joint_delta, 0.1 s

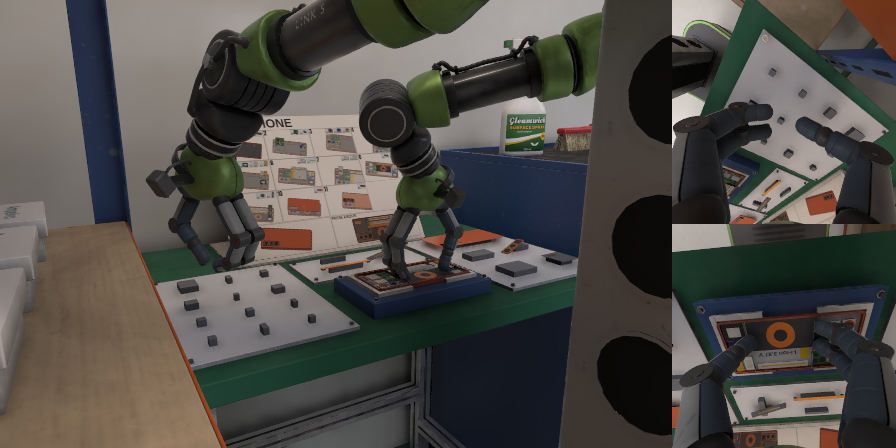R joints -54 -2 78 -23 -108 -38, 282 -6 41, -2 2 -100, -1 100 2, 63, tips 0 -39 145, 12 40 147, -12 40 146. L joints 16 -32 109 -14 -39 -159, 296 301 85, 0 0 -100, 87 49 0, 22, tips 0 20 130, 12 -19 131, -12 -19 131. Torso joints 824. Base. Camera -282 428 271, 87 -44 -23, -46 -89 -2

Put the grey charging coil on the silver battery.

R502494516497491493506t500495500i500500500m500500500 L499500500499500501501t500501500i500500500m500500500 B500500500
